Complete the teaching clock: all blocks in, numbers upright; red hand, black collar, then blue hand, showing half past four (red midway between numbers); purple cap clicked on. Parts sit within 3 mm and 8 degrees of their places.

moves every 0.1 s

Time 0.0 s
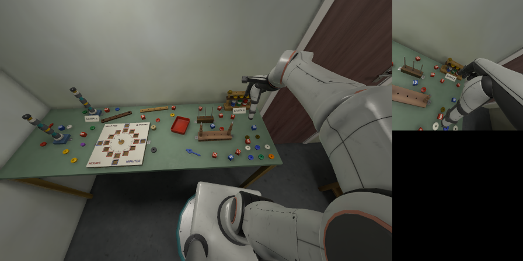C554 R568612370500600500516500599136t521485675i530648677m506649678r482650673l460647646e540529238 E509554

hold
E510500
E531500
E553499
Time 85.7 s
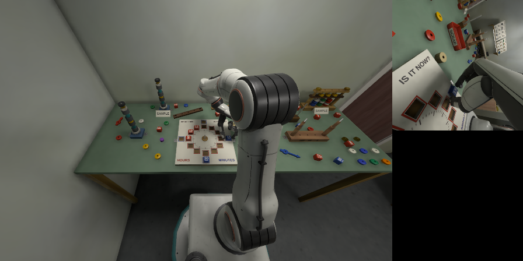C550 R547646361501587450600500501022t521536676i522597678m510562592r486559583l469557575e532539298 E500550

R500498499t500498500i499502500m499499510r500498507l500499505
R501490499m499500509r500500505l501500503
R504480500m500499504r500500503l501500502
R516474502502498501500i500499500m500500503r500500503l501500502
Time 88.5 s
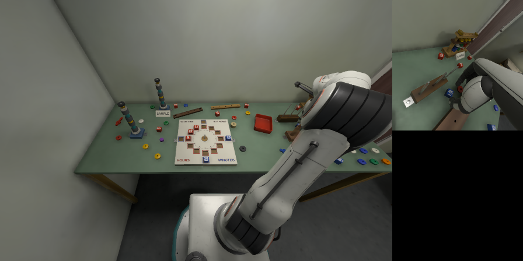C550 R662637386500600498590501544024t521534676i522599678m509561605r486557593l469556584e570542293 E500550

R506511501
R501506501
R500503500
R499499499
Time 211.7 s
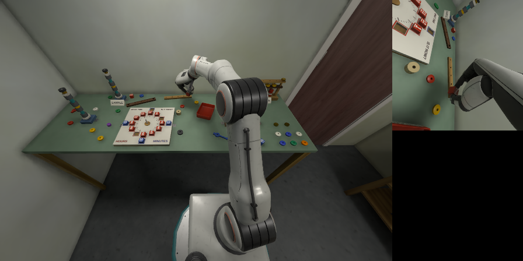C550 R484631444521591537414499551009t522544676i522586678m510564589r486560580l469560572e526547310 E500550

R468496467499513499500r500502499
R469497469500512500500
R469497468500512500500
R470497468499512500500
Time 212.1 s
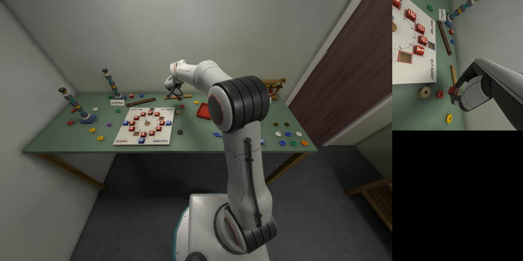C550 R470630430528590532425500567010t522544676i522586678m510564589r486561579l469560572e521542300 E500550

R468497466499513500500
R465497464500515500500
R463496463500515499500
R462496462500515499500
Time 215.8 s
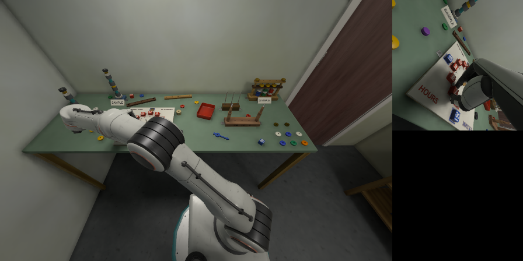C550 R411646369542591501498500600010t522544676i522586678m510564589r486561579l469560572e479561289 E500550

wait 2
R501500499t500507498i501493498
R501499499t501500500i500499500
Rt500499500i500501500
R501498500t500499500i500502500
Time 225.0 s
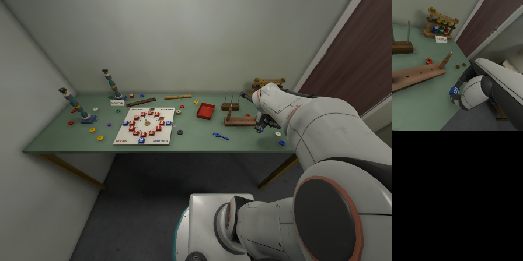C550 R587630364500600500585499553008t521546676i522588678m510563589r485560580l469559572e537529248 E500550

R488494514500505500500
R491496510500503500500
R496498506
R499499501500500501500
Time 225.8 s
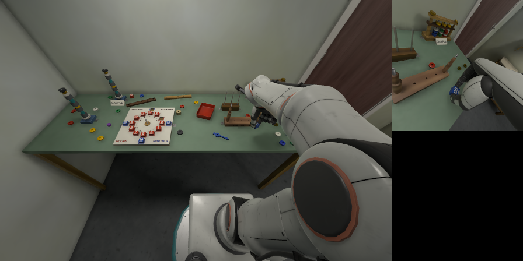C550 R583628369500600500587500549008t521546676i522588678m510564589r485560580l469559572e539529252 E500550

B502511500
B502520500
B503529500
B504536500
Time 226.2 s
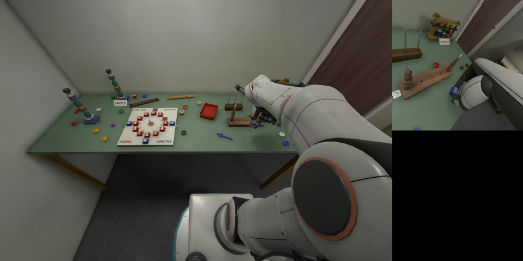C550 R583628369500600500587500549008t521546676i522588678m510564589r485560580l469559572e538529252 E500550

B505543500
B506549500
B506555501
B507560501
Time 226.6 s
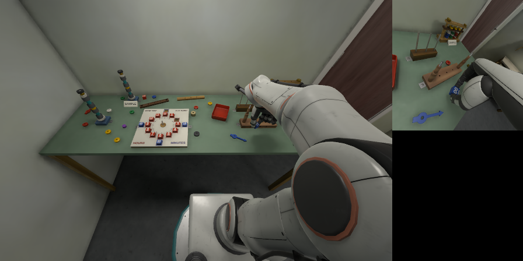C550 R583628369500600500587500549008t521546676i522588678m510564589r485560580l469559572e535529253 E500550

B507563500
B508567500
B508569500
B508569500
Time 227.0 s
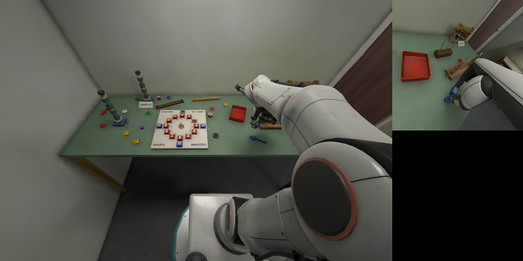C550 R583628369500600500587500549008t521546676i522588678m510564589r485560580l469559572e535529253 E500550

B508569500
B508569501
B507567501
B507564500
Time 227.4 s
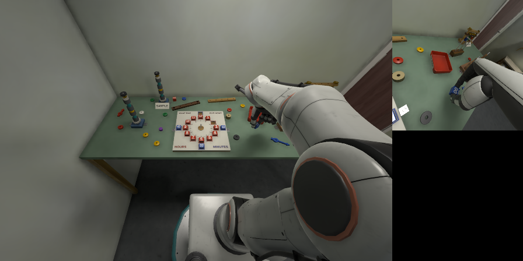C550 R583628369500600500587500549008t521546676i522588678m510564589r485560580l469559572e539529252 E500550

B507561500
B507555500
B506550500
B505544500
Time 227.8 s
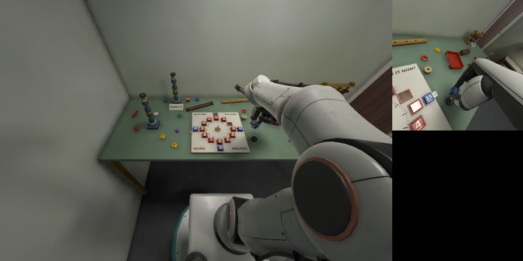C550 R583628369500600500587500549008t521546676i522588678m510564589r485560580l469559572e536529253 E500550

B504536501
B503529500
B502522500
B501514500
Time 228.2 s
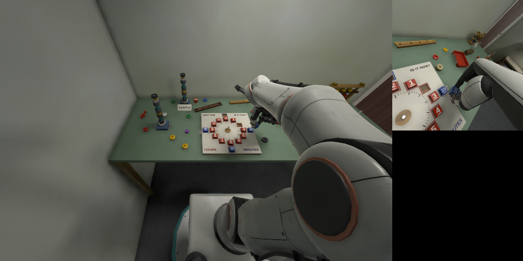C550 R583628369500600500587500549008t521546676i522588678m510564589r485560580l469559572e539529252 E500550

hold
hold
hold
R493500508500503500500 B500501500
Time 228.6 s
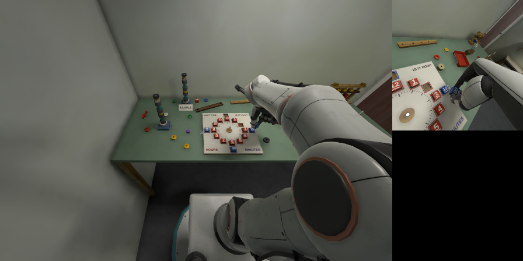C550 R583628369500600500587500549008t521546676i522588678m510564589r485560580l469559572e539529252 E500550

R485501519500507500500
R476503531500511500500
R471505539499514500500
R467506542499515500500
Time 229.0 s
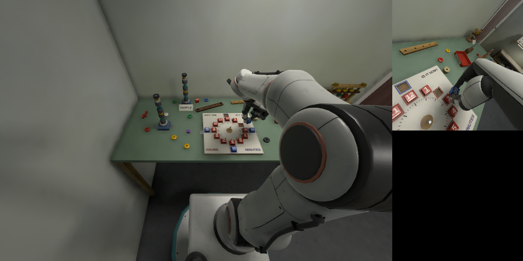C550 R575629378500600501593500537008t521546676i522588678m510564589r485560580l469559572e540529268 E500550

R466506543500515500500
R468506541500514500500
R470507539500513501500
R474508534500512501500
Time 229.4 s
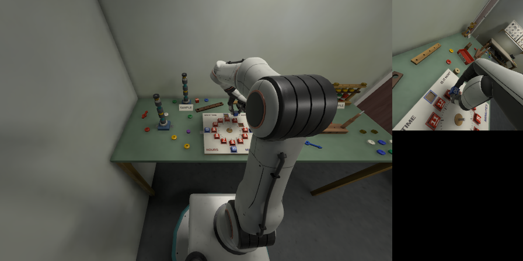C550 R561632397501600499599499515008t521546676i522588678m510564589r485560580l469559572e536536292 E500550

R478509529501510501500
R485513520501507501500
R491517512500504501500
R496516505
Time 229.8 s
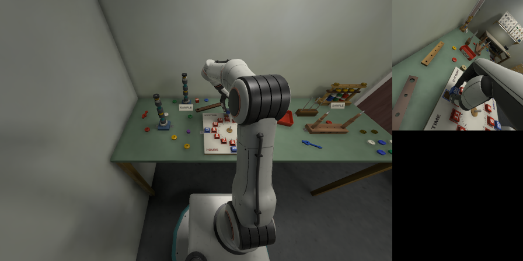C550 R552637408500600499600500501008t521546676i522588678m510564589r485560580l469559572e533543306 E500550

R499512501
R500506499501500500500
R501502499
hold
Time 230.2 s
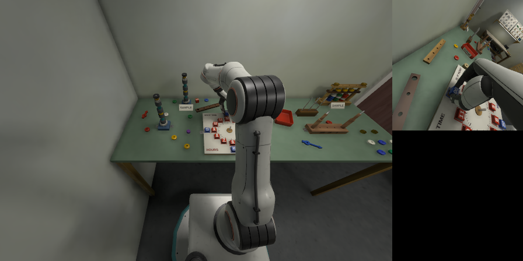C550 R552642409500600500600500500008t521546676i522588678m510564589r485560580l469559572e532544307 E500550

hold
hold
hold
hold
hold
R501499499
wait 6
R499501499
R498504499500501500500
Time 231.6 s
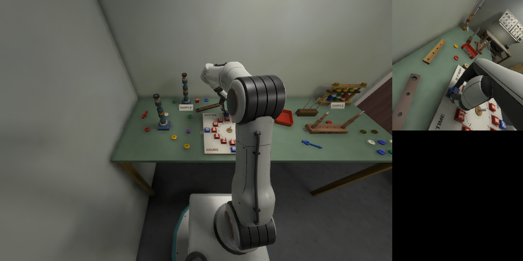C550 R552642409500600500600500500008t521546676i522588678m510564589r485560580l469559572e532544307 E500550

R499505499
R500503499
R501503499
R500503499
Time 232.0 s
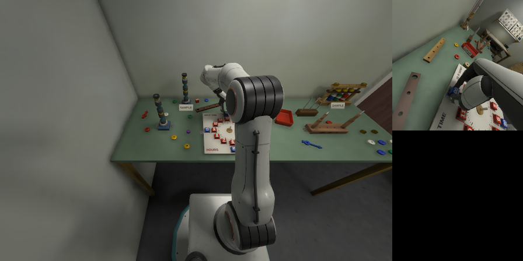C550 R551644409500600500600500500008t521546676i522588678m510564589r485560580l469559572e532545308 E500550

R500504499
R500503499
R501502500
hold
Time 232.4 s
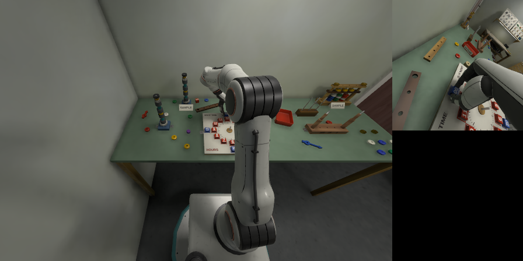C550 R551646409500600499600500500008t521546676i522588678m510564589r485560580l469559572e532545308 E500550

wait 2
R500499499t500506498i501493498
R500498499t500501500i500500501
Rt500499500i500501500
Rt500499500i500502500
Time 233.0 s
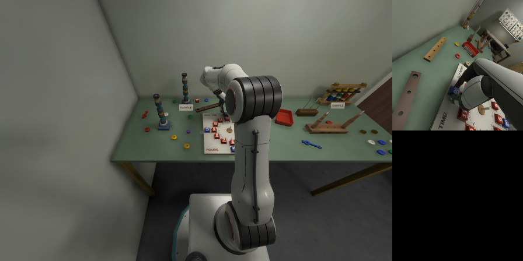C550 R551646409500600499600500500010t521545676i522589678m510564589r485560580l469559572e532545308 E500550

R501499499t500498500i500501499
Rt500497500i500502500
Rt500491500i499508500m500498504r500500504l501498504
Rm500497506r500498505l500498504
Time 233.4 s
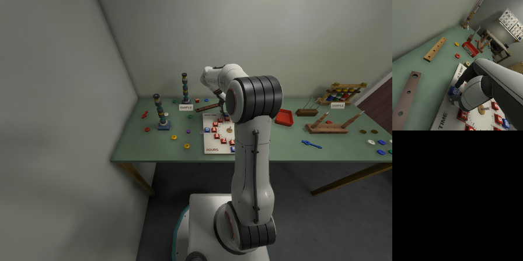C550 R551646409500600500600500500016t521541676i522593678m510563590r485560580l469559573e532545308 E500550

Rm499499510r501496507l501498508
Rm499500506r500498508l501499506
R500496499t500501500m499501510r500499509l501499508
R500487500500499500500t501506499i501495499m500500506r500501505l501499504
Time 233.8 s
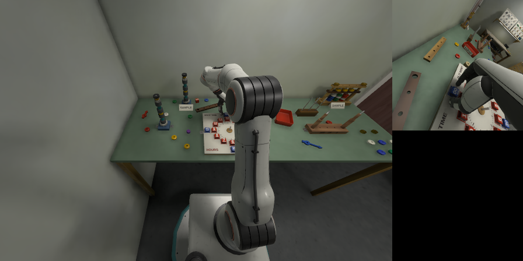C550 R551646409500600499600500500024t521535676i521599678m509562598r486556589l469556581e532545308 E500550

R497478502501497500500t500503500i500496500m500500506r500501503l501499503
R491476506500491500500t500502500i500497500
R486479510500485500500t500497501i500501501r500500501
R484485513500483499500t500499500i500499500m500501501
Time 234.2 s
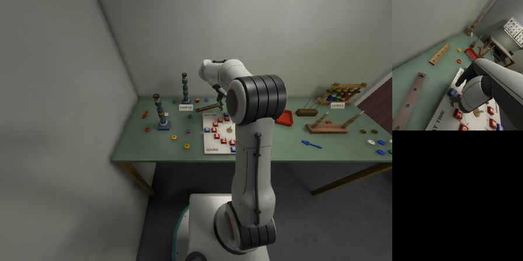C550 R548636412500600500599500513019t521538676i522597678m509561605r486557594l470555585e532543305 E500550

R484490514501482499500t501506499i501493499m500501498r500500498l500501498
R484493514501482500500t500501500i500498500m500501500r499500500l500501500
R484493513501482500500t500505499i500494499m500500499r500500499l500500499
R483493513501482500500t499497501i499502500m500500502r500500501l500500501
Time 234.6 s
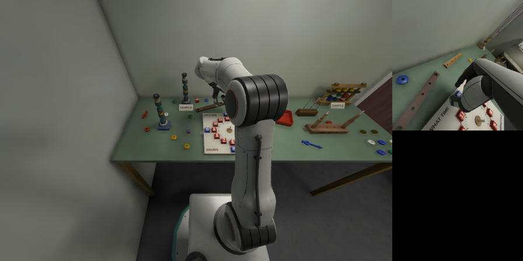C550 R541633417502600500593498536016t522540676i522594678m509562604r486557593l470556584e530542303 E500550

R483493513501482500500
R484495513502482500500t500497501r500500501
R484496513502481500500
R484498513501482501500
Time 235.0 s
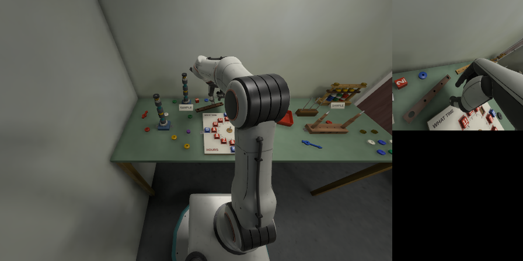C550 R534631424503600501580497560018t521539677i522595678m509562606r486557594l469556585e530541301 E500550

R484499513501482501500
R484499513502482500500
R484499513502482500500
R484499513502482501500
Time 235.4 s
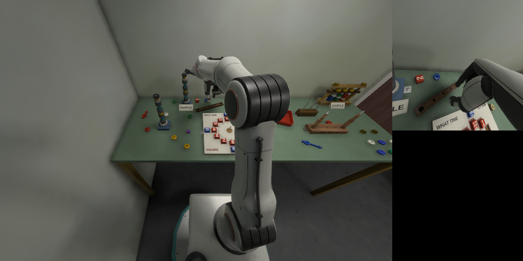C550 R525631430504600502558496582019t521538677i522595678m509562606r486557594l469556585e530541301 E500550

R484500513502482501500
R484500513502482501500
R484502513501482501500
R485503513501482501500
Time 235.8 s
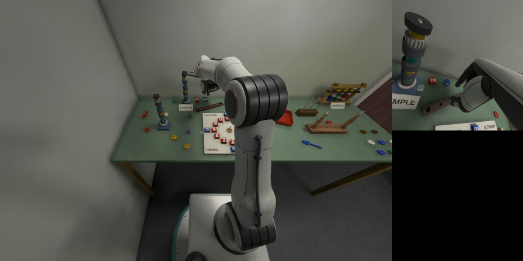C550 R518631437503600504533495594019t521538677i522595678m509562606r486557594l469556585e530542303 E500550

R485504513501482501500
R485504513502482502500
R485505513502482502500
R485505513502483501500
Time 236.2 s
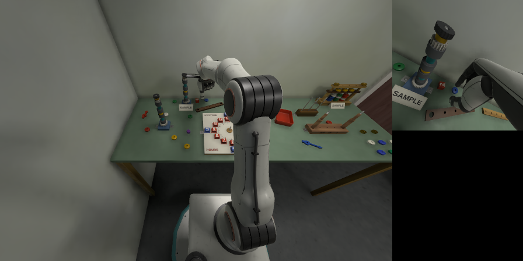C550 R511633443501600505506495600019t521538677i522595678m509562606r486557594l469556585e531545307 E500550

R486505512501484501500
R488505510501486502500
R491506509501488502500
R492507508501490502500
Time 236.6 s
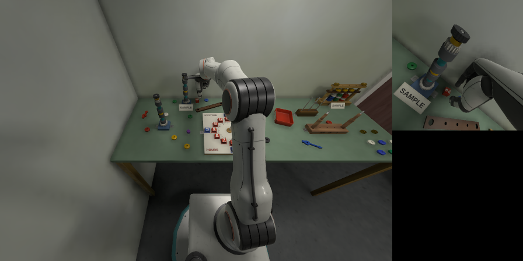C550 R505636447500600506487494599019t521538677i522595678m509562606r486557594l469556585e531549312 E500550

R494508506501492502500
R495508504501494501500
R497508502501496501500
hold
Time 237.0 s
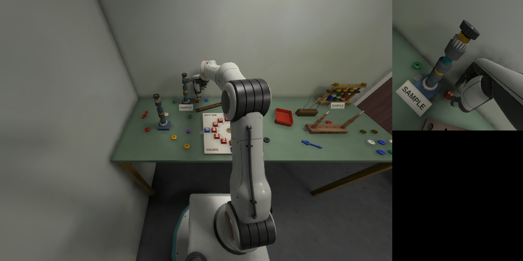C550 R502639450499600507476493597018t521538677i522595678m509561604r486557594l469556585e531551315 E500550

Rm499502502
hold
R501500501m499502503
Rm499503503
hold
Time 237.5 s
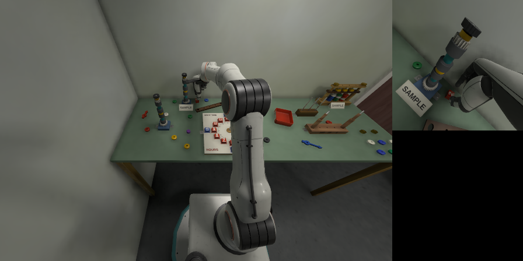C550 R502640450498600509475491596018t521538677i522595678m509561604r486557594l469556585e531551315 E500550

hold
Rm500503504
R500500501
Rm500504504
hold
Rm499504504
hold
R501503502m499504505
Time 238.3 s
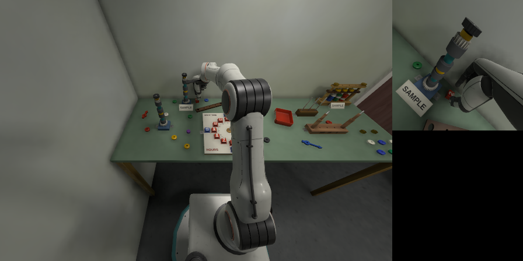C550 R502640450498600509475491596019t521538677i522595678m509561604r486557594l469556585e531550315 E500550

R501512502
R501521503496500499500
R501525503
R501520503i500499500m499505505
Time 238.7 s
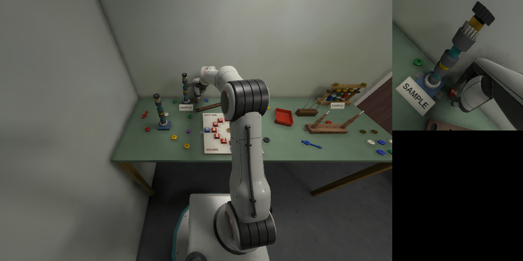C550 R502646450499600509475491597019t521538677i522595678m508561605r486557594l469556585e531552317 E500550

R502513503i501500500
hold
hold
hold
R501501503t500504500i500498500m500502502
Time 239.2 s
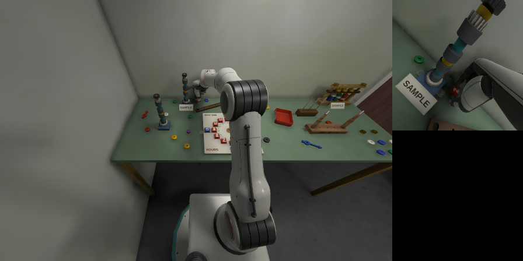C550 R502648450499600510475490596019t521538677i523595678m507561605r486557594l469556585e531552317 E500550

Rt500506500i500497500m500501501
Ri500497500
Rt500505500i500497500m499501501
R502501502t500504500i500497500
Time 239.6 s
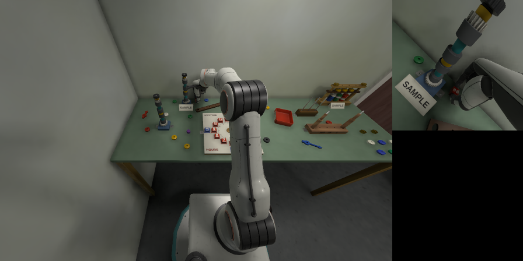C550 R502648450499600509475491596011t522544677i523592678m507560604r486557594l469556585e531553317 E500550

R502500501t500504500i501497500
R501493501t500505500i500496500m500502502
R503484499498501500500t500505499i500496499m501502501r500500499l501500499
R509472494499506500500t501510497i500491497m501502498r500500496l501500496
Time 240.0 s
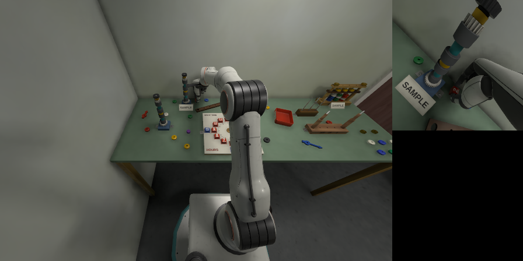C550 R502646450499600507476493597007t521547677i524591679m507560603r486557594l470556585e531552317 E500550

R517466487499512500500t501514495i501485495m501500496
R522473480498516500500i501486496m501500495r500500496l501501496
R524481477499518500500t502514496i501486496m501500496r500500496l501501496
R526486475499519500500i500486496m501500496r500500496
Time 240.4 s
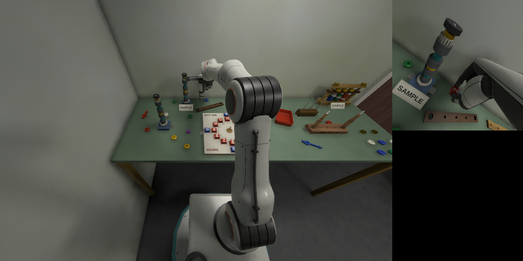C550 R511635443499600507497493600006t521548676i523590678m509561598r486557588l470557580e532544307 E500550

R526488475499520499500t502514496m501500496r500501496l500501497
R526492475499520499500m500500496r500501496l500501497
R526495476499519499500m500500496r500501496l500501497
R526497476499519499500t501514496m500501496r499501496l500501497
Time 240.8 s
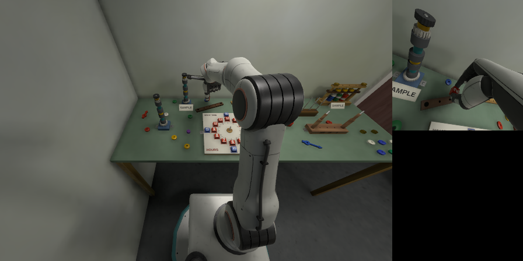C550 R522631433500600507525493597006t521548676i522590677m509561593r486558583l470558575e534538297 E500550

R526498476499520498500
R525499476499520498500m500502498r499502498l500501498
R526500476499520499500
R526499476499519499500m500502498r500502499
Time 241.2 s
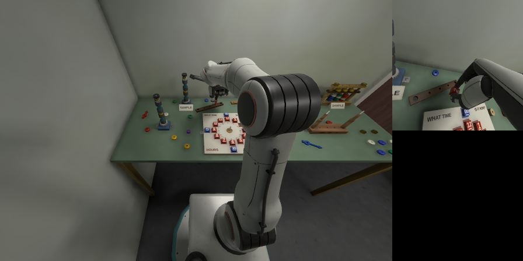C550 R532631423503600507552493585007t521548676i522590677m509563590r486559580l469559573e534536291 E500550

R526499476499519499500
R526499475499520499500r500502499
R526500475499520499500
R526500476499519499500
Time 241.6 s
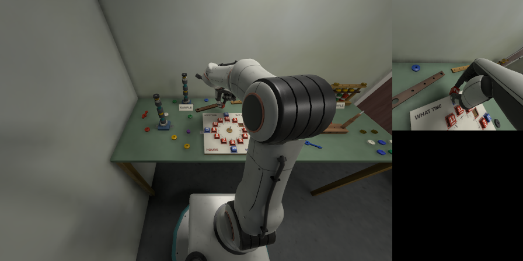C550 R543631413504600505574493567008t521548676i522590677m509564589r486561580l469559573e535534287 E500550

R526500476498519499500
R526499476498520499500
R526500476499520499500
R527501476499520499500
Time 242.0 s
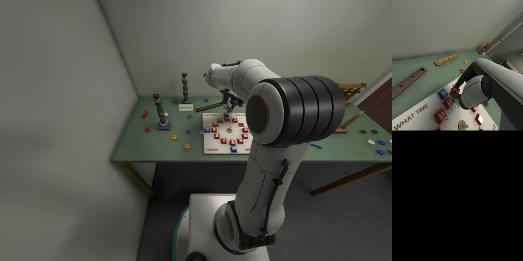C550 R554631403506600503590494544008t521548676i522590677m509564589r486561580l469559573e536533285 E500550

R526502476499520499500
R525503477499519499500
R524504477499518499500t500514496
R521505480499516499500
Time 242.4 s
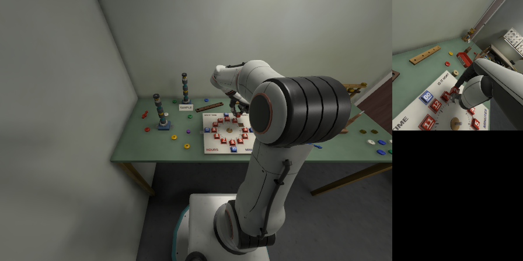C550 R564632395506600501598494521008t521548676i522590677m509564589r486561580l469559573e537533285 E500550

R519507482499514499500
R515513486499511499500
R510516490500508499500
R506515494t501512497i502488497
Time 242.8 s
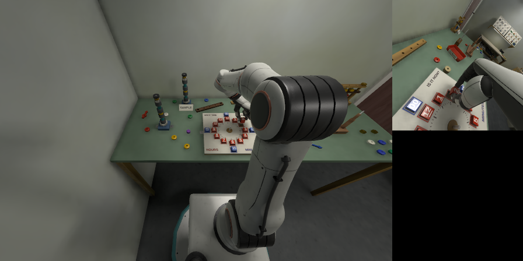C550 R570637388507600500600493503008t520548676i522590677m509564589r486561580l469559573e538534287 E500550

R503513497499502500500t500507498i501492498l500500499
R501507498t500505499i501494499
Rm500500501l501500500
Rl501500501
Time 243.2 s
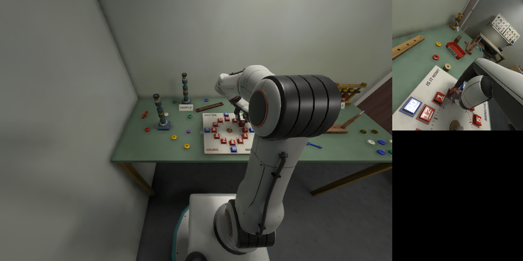C550 R572641387507600499600493500009t520547677i522590678m509564589r486561579l469559572e538535289 E500550

Rt501507498r500500501
hold
hold
hold
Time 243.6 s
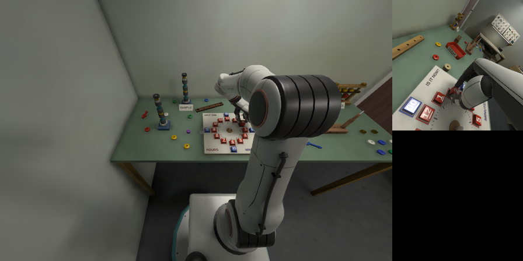C550 R572641387507600499600493500009t520547676i522590678m509564589r486561581l469559573e538535289 E500550

hold
hold
R499502501501502500500
R498505502501503500500
R499506501500502500500
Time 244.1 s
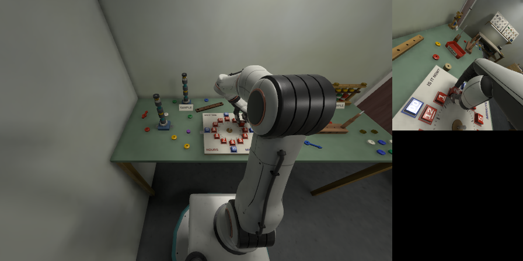C550 R571643388507600499600493497009t520547676i522590678m509564589r486561581l469559573e538535291 E500550

R500504500
R501503499
R500503499
R500504499
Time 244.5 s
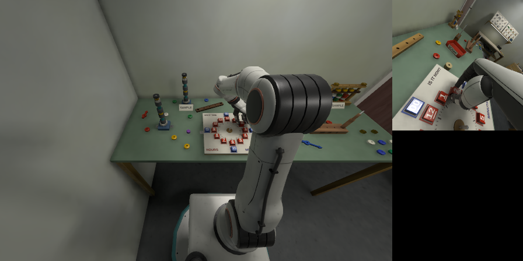C550 R571644388507600499600493497009t520547676i522590678m509564589r486561581l469559573e538536292 E500550

R500504499
hold
R501501499
hold
